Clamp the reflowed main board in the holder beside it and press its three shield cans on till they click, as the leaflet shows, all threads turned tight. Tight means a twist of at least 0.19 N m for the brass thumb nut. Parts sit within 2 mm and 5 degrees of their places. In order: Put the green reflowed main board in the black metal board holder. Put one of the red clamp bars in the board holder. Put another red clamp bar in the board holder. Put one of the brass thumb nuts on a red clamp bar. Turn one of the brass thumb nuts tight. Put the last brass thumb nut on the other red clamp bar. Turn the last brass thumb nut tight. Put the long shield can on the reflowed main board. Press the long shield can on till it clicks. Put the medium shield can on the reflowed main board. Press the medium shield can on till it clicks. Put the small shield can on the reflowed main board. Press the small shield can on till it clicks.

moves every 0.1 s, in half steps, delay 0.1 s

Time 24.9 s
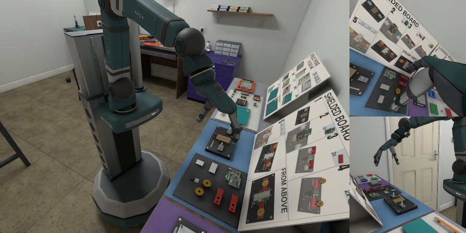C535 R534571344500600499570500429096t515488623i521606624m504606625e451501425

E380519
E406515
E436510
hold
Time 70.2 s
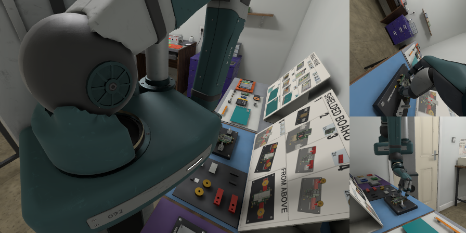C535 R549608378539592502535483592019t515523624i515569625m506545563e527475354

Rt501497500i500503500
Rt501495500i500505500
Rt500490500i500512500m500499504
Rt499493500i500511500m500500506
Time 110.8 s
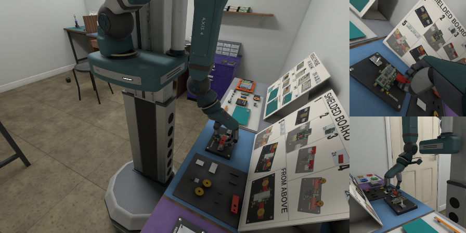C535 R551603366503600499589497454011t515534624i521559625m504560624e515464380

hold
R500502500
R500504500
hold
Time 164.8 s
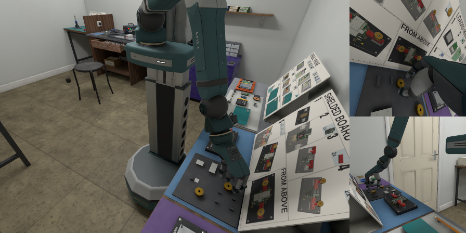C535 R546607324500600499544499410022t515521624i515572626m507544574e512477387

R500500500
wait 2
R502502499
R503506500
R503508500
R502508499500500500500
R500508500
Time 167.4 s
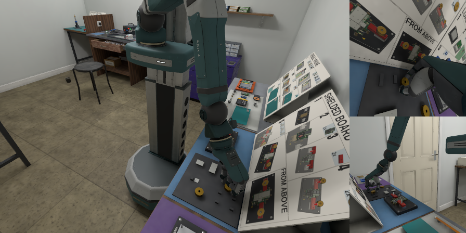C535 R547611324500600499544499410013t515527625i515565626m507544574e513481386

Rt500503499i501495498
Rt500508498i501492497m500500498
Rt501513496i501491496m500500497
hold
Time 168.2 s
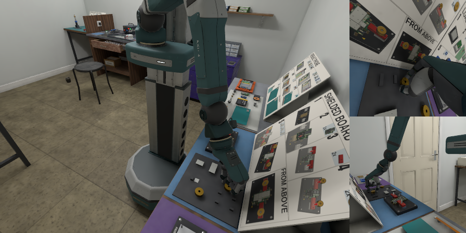C535 R547611324500600499544499410010t515528624i516563625m507544569e513481386

Ri501489497m500500497
hold
hold
R500486500m500500497
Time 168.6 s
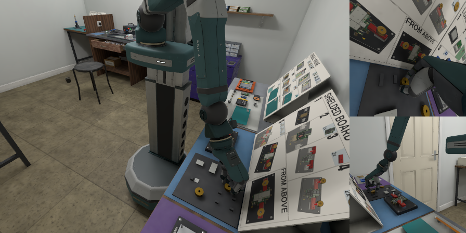C535 R547611324500600499544499410010t515528624i515563625m507544566e513481386

R500472503
R502460516500498500500
R503454530500496500500
R503454540500496500500
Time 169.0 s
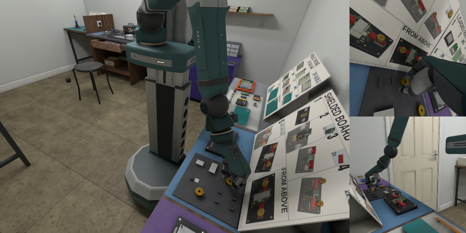C535 R548604327500600498545498411010t515528624i515563625m507544564e512474389

R504460545500496500500
R505476552501494502500
R505492562501492502500
R505498565500492500500
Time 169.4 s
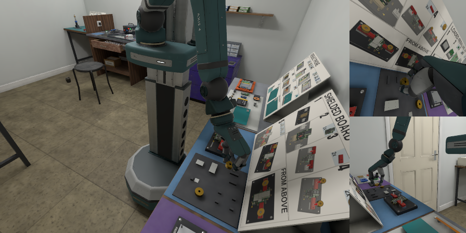C535 R548598336500600498549499413010t515528624i515563625m507544564e512468393

R505498565500494500500
R505500565502492499500
R505500565500492500500
R506500564500492500500
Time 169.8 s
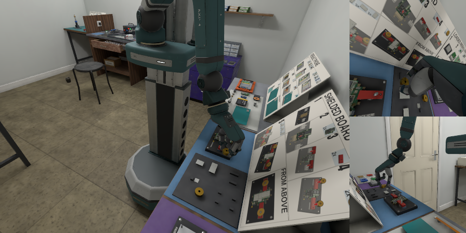C535 R549598351501600498554498416010t515528624i515563625m507544564e515463399

R505500562500492500500
R506502554501492502500
R506506541501494502500
R506508528500496500500
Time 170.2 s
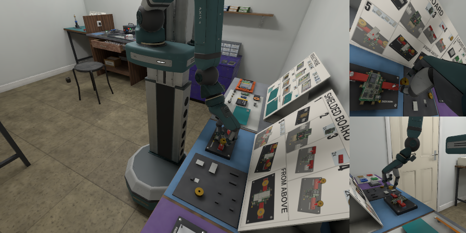C535 R550599362500600498559498419010t515528624i515563625m507544564e517461402

R505510519500498500500
R503506510
R501502504
R500500503500500500500
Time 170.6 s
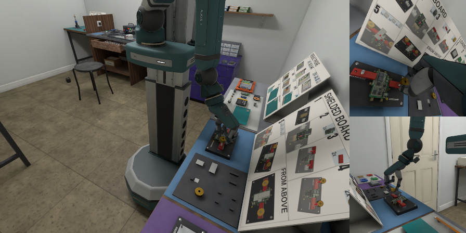C535 R551600364501600498560498420010t515528624i515563625m507544564e518462402

hold
R500498500
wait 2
R500500500
hold
R502502499
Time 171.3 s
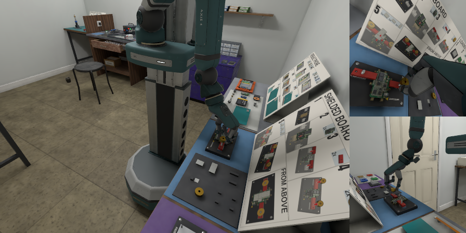C535 R551600364501600498560498420010t515528624i515563625m507544564e518462402

R502504496
hold
R500502500
hold
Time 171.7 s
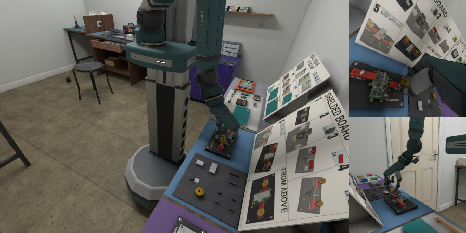C535 R551601364501600498560498420010t515528624i515563625m507544564e519463402

R498502501
R500502500
R500502500
hold
R500502500
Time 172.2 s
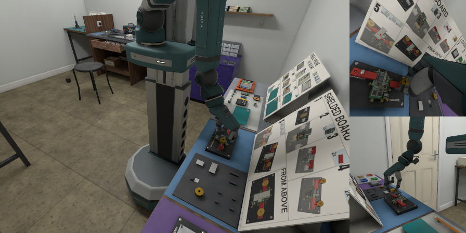C535 R551601364501600498560498420010t515528624i515563625m507544564e519463401

hold
R500502500
hold
R500502500
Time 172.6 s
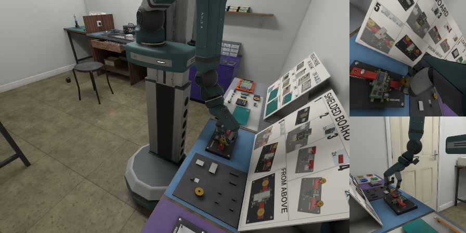C535 R551602364501600498560498420010t515528624i515563625m507544564e519463401

R500504500t503511498m500501499
hold
R500502500
R500502500
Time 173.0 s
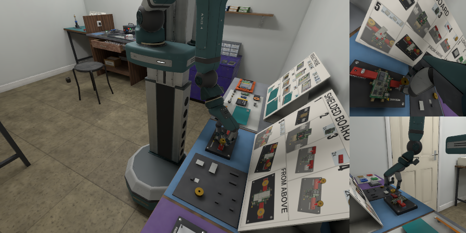C535 R551602364501600498560498420011t516528624i515562625m507545563e519464401

hold
R500502500
hold
hold
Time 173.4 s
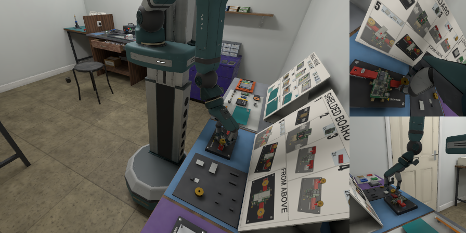C535 R551603364501600498560498420011t516528625i515562625m507545563e519464401

hold
hold
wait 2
R500502500
hold
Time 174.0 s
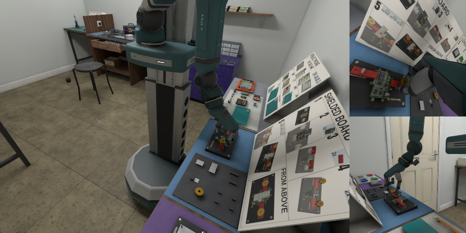C535 R551603364501600498560498420011t516528625i515562625m507545563e519464401

Rt500512497
R501502502
hold
R500502500
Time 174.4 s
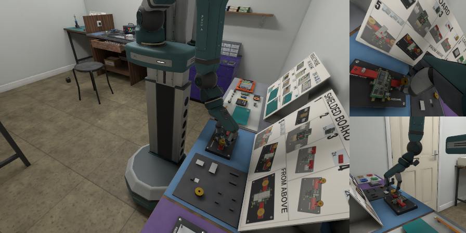C535 R551603364501600498560498420011t515528624i515562625m507545563e520465400

hold
R500502500
hold
hold
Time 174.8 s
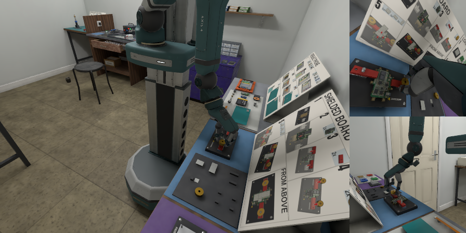C535 R551604364501600498560498420011t515528624i515563625m507545563e520465400

R500500500t503511497
hold
hold
hold
hold
R501502502
hold
R500502500
R500500500
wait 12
Rt501504499i501496499m500500501
Rt500496500i500504500m500500502
Rt498496500i501505500m500500503
Rt493498500i506503500
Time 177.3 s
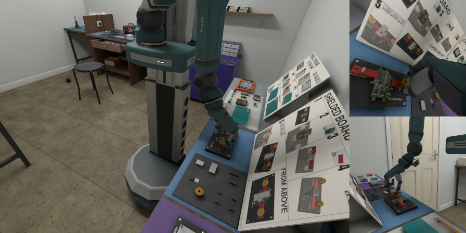C535 R551604364501600498560498420015t515525624i516565625m507545564e520465400

Rt488502500i512498500m500500502
Rt486506500i514494500m500500502
Rt490508500i509492500
Rt498509500i502492499m500500502
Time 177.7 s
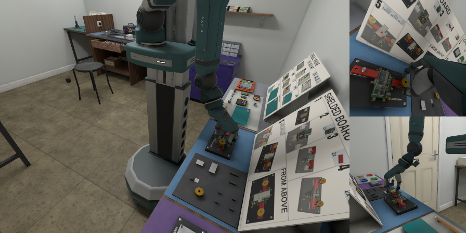C535 R551604364501600498560498420011t501528624i529563626m507545567e520465400

Rt506510499i496490498
Rt509511499i494489497
Rt509506500i495493498
Rt509506500
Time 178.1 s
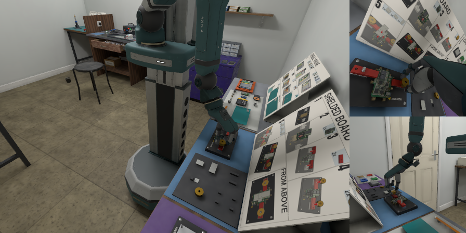C535 R551604364501600498560498420002t502534624i528556625m507545568e520465400

Rt510506499i495494497m500500501
Rt511506498i495495497
Rt511507498i494494497
Rt511508498i494494497
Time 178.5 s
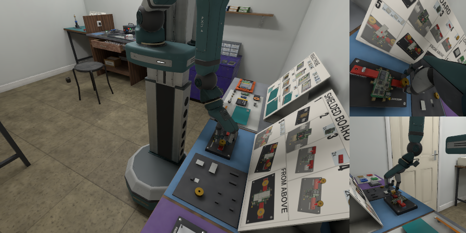C535 R551604364501600498560498420007t506530624i524559625m507545569e520466400

Rt511509497i494493497
Rt511510497
R499500498i497491497
Rt504499500i498501500
